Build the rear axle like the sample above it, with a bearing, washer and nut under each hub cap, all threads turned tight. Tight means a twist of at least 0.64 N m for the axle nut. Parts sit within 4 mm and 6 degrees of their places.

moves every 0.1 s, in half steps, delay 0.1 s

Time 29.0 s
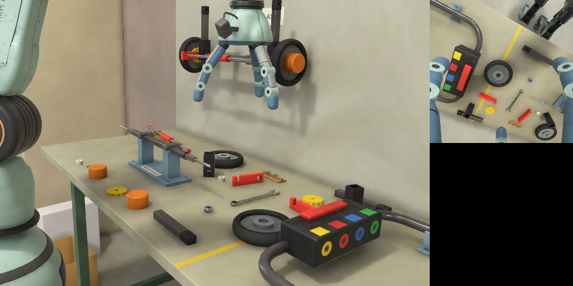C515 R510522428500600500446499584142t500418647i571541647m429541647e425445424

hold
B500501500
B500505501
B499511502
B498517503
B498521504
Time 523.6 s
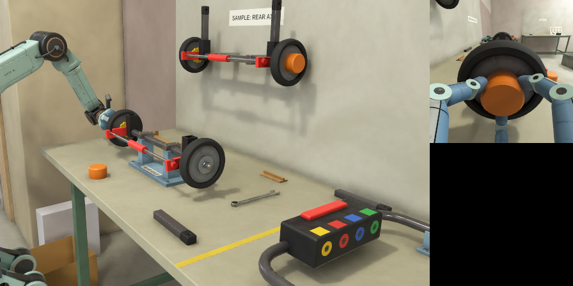C515 R412578608560502420430550449048t500471645i527516645m470517645e348507613

R493500510
R487500518
R483500525
R477500531
R483500522
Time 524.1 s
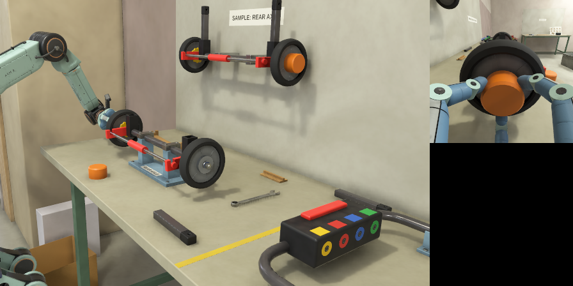C515 R411578610560502420430550449048t500471645i528516646m470517646e347508614

R489500515
R493500510
hold
hold
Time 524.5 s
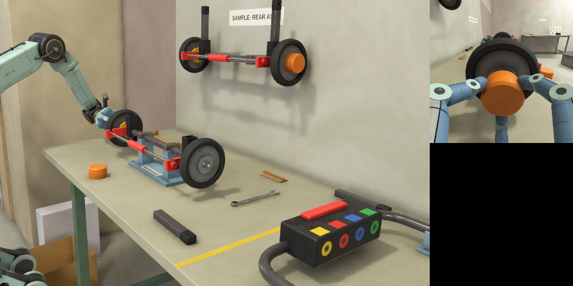C515 R408578614560502420430550449048t500471645i528516646m470517646e345508616

hold
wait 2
R501500499
R503500497
hold
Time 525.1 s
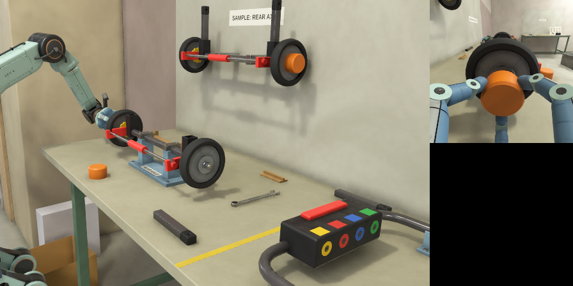C515 R408578614560502420430550449048t500471645i528516646m470517646e345508616

hold
hold
R503496494504500504500
R508494488510500509500
R511492485515500511500
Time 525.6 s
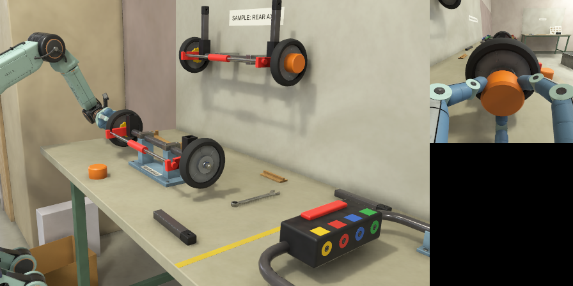C515 R408577613560503420430550449048t500471645i528516646m470517646e345507615

R511492485513500509500
R509494487509500505500
R508498488
R507502493
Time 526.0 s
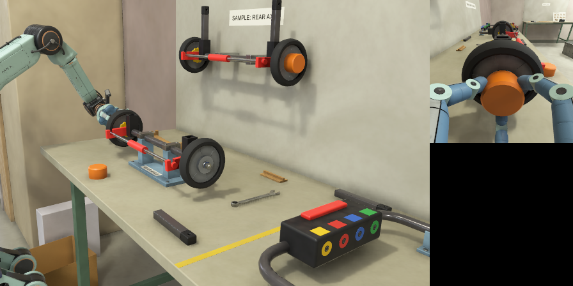C515 R410576610559514421427550454048t500471645i528516646m470517646e345501611

R503506497497500500500
R501506499493500496500
R501506499491500492500
R503506497490500491500
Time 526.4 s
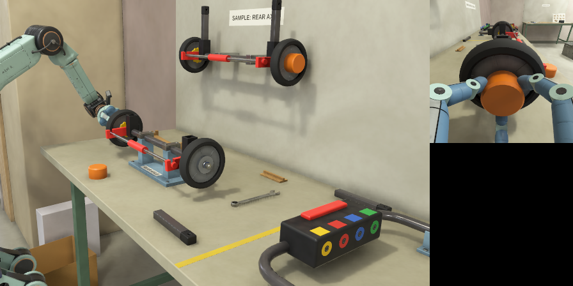C515 R411577609559512421427549453048t500471645i528516646m470517646e346502611

R503504497488500492500
R501502499
hold
R500500500499500499500
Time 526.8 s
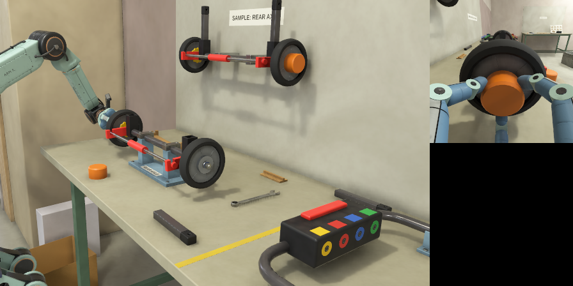C515 R412578608560503420430550449048t500471645i528516646m470517646e348506613

hold
R500500500500500500500
R501500499
R505500491
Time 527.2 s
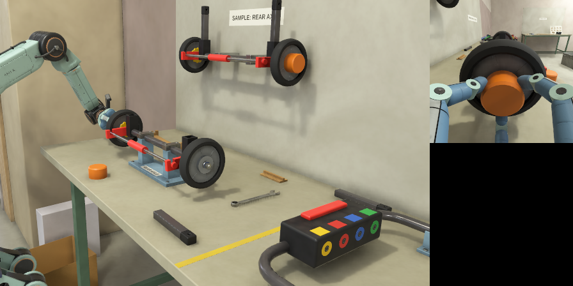C515 R412578608560503420430550449048t500471645i528516646m470517646e348507613

R511500485
R512500484499500499500
R515500481
R519500474
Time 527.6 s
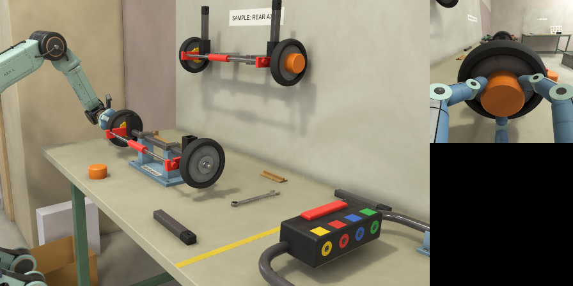C515 R413578607560502420430550449048t500471645i528516645m470517645e348507613

R521500471499500499500
R521502471
hold
R520500472
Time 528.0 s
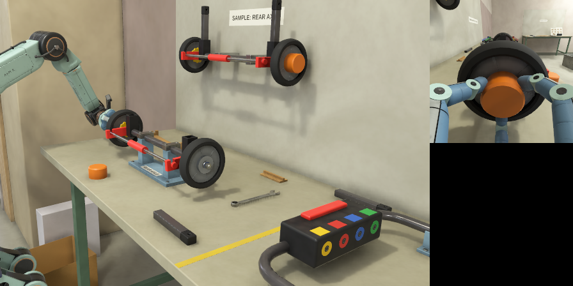C515 R413578607560501420431550448048t500471645i527516645m470517645e349507613

hold
R520500472
R513500480
R508500488
R504500496
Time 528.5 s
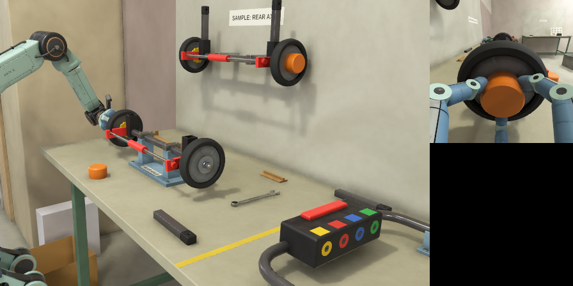C515 R413578607560501420431550448048t500471645i527516645m470517645e349507613

R499500501
hold
R500500500
hold
hold
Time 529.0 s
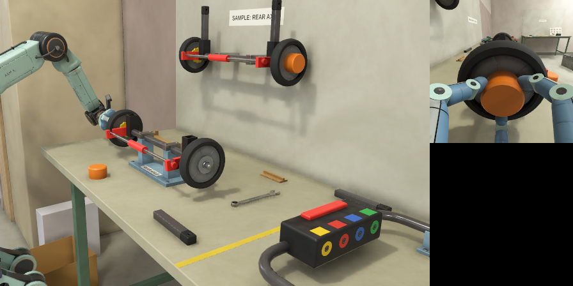C515 R413578607560501420431550449048t500471645i527516645m470517645e348507613

hold
hold
R499500501
hold
R499500501
hold
hold
R499500501
R497500503
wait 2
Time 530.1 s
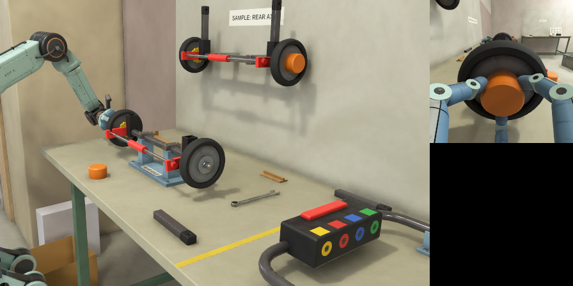C515 R412578608560501420431550448048t500471645i528516645m470517645e348507613

R493500510
R487500518
R483500525
R477500531
R483500522
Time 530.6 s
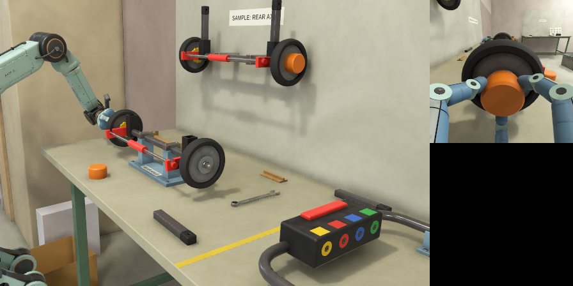C515 R410578611560501420431550448048t500471645i528516646m470517646e347508615

R489500515
R493500510
hold
hold
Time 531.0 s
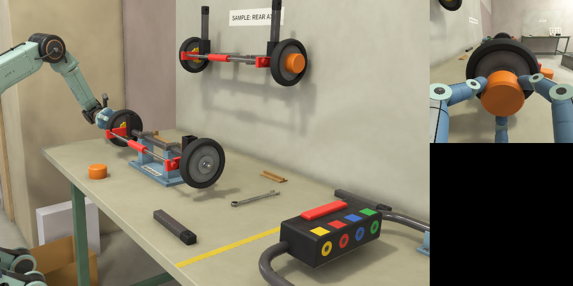C515 R408578614560501420431550448048t500471645i528516646m470517646e345509616

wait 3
R501500499
hold
R501500499
hold
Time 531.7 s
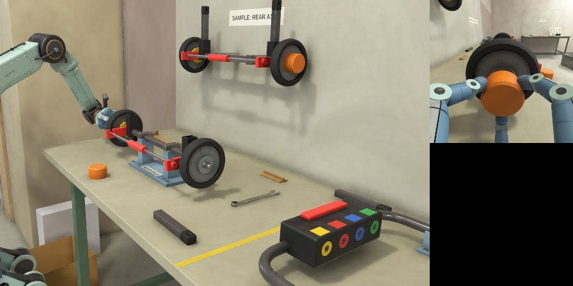C515 R408578614560501420431550448048t500471645i528516646m470517646e345509616

hold
R504496493506500505500
R508494488512500511500
R511492485515500511500
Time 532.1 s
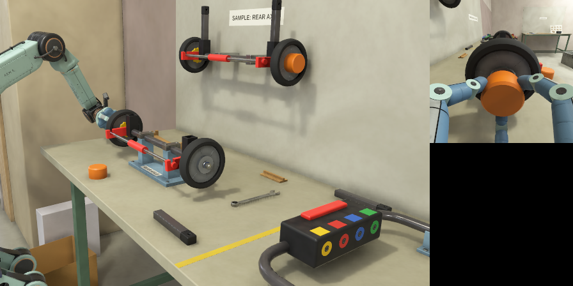C515 R409577613560505420429550450048t500471645i528516646m470517646e345507615

R511492485513500509500
R509494487509500505500
R508498488
R507502493500500500500
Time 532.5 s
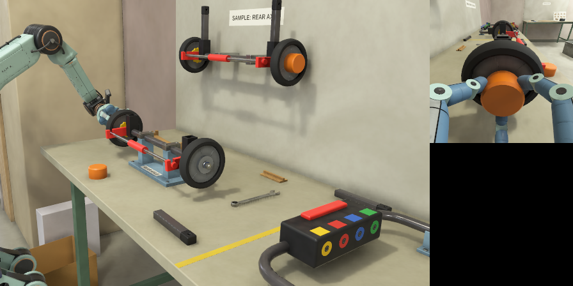C515 R411576610559514421427550454048t500471645i528516646m470517646e345501611

R503506497497500497500
R501506499493500496500
R501506499491500495500
R503504497488500492500
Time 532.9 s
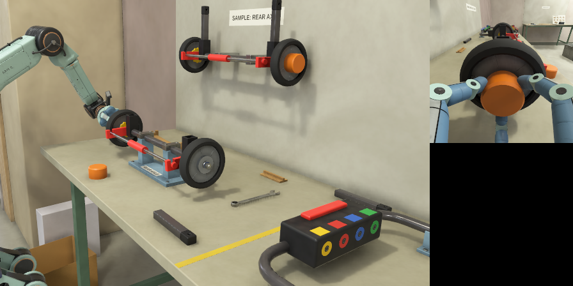C515 R412577609560511421428550452048t500471645i528516646m470517646e346503611

R503504497488500492500
R501502499494500495500
R499502499
R499500499499500499500
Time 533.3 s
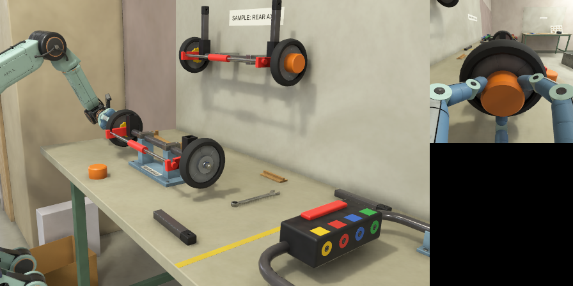C515 R412578608560503420430550449048t500471645i528516646m470517646e348506613

R500500500
hold
hold
R504500493
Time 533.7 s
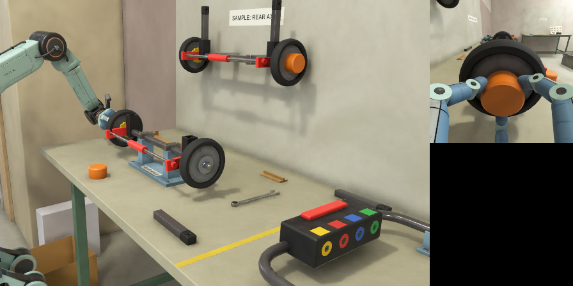C515 R412578608560502420430550449048t500471645i528516646m470517646e348507613

R509500487
R511500485499500499500
R511500485
R516500479
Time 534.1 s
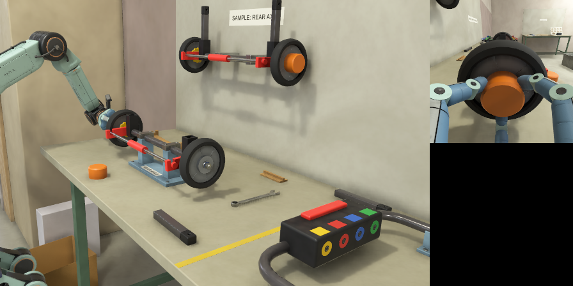C515 R413578607560501420431550448048t500471645i528516645m470517646e348507613

R517500475
hold
hold
R511500485
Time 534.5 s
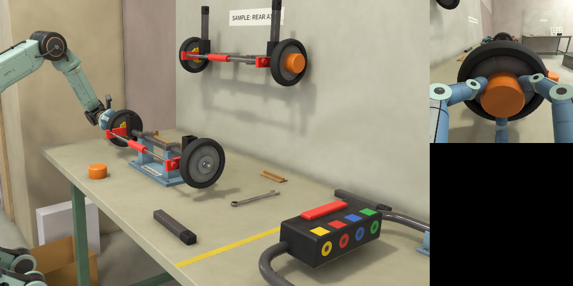C515 R413578607560501420431550448048t500471645i527516645m470517645e349506613

R505500491
R501500499499500499500
R499500501
R499500501
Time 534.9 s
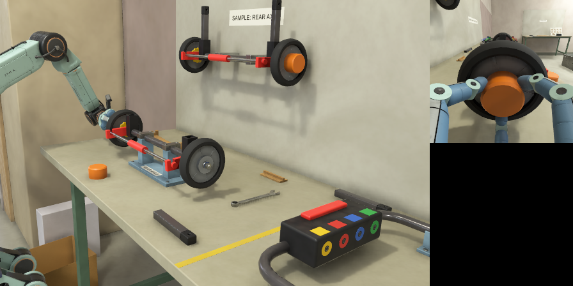C515 R413578607560501420431550448048t500471645i527516645m470517645e348507613

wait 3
R499500501
R497500503
hold
hold
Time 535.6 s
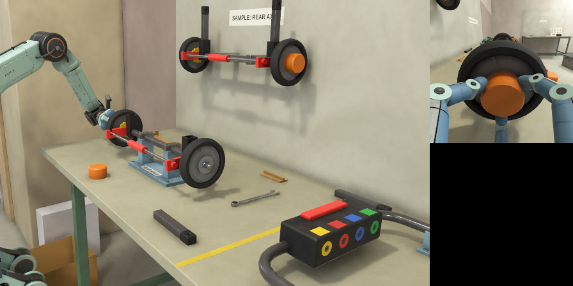C515 R412578607560501420431550448048t500471645i527516645m470517645e348507613

R497500503
R496500504
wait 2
R499500501
R501500499t500528486i465480478m536479479
R501500499t500510497i486492496m514492496
R501500499t500499500i501500500m499500500
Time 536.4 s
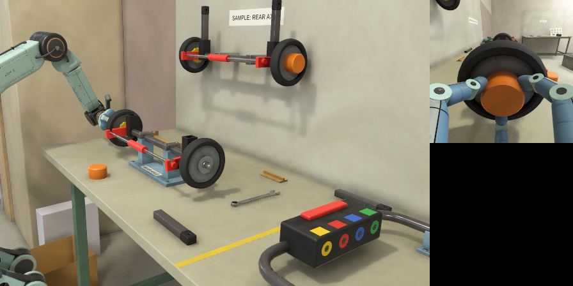C515 R412578607560500420431550448048t500471645i528516645m470517646e348507613

Rt500497500i502501500m498501500
Rt500495500i504502500m496502500
Rt500490500i507504500m494504500
Rt500490501i507504500m494504500
